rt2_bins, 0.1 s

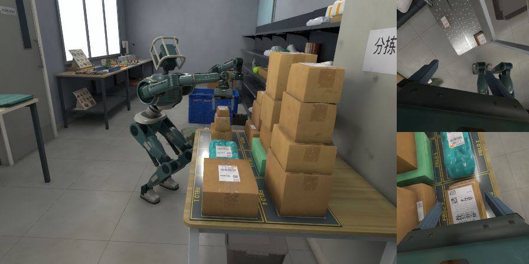R 608 -179 922, 29 -50 -82, -86 -50 0, 100. L 447 351 949, 0 0 -100, -22 -98 0, 110. Base. Camera 1277 -1528 1307, -50 80 -34, 84 54 3

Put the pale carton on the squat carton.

0 127 128 137 129 129 128 23 128 128 128 128 128 131 0 128 128 128
